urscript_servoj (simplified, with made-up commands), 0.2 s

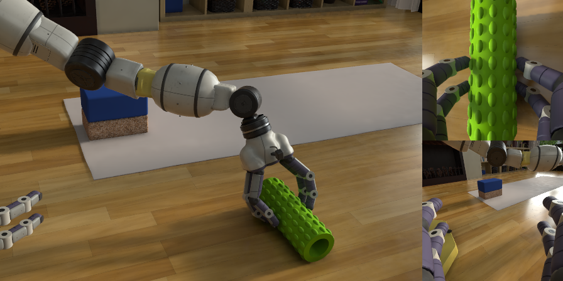R joints -3 34 -5 131 108 -57 12, 448 -119 254, 15 99 -7, 99 -16 -3, 202, tips 29 -117 235, 29 116 235, -29 116 235, -29 -116 235. L joints 80 5 -28 36 41 -59 30, 1167 186 62, 43 -32 -85, -86 -42 -28, 89, tips 29 58 235, 29 -57 235, -29 -59 234, -29 60 234. Torso joints 43. Camera 954 -978 924, -2 87 -49, 100 5 5
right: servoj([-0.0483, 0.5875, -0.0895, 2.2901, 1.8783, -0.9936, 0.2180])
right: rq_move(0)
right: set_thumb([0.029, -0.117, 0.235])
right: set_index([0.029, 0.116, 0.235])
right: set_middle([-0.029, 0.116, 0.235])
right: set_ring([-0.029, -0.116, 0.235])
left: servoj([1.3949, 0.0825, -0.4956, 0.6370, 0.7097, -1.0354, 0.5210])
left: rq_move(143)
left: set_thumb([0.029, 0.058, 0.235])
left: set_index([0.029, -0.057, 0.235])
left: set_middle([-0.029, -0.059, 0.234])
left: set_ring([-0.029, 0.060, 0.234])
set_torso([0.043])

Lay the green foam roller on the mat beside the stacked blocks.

left: servoj([1.3927, 0.0869, -0.4961, 0.6524, 0.7075, -1.0459, 0.5281])
left: rq_move(162)
left: set_thumb([0.029, 0.034, 0.230])
left: set_index([0.029, -0.022, 0.227])
left: set_middle([-0.029, -0.023, 0.227])
left: set_ring([-0.029, 0.025, 0.228])
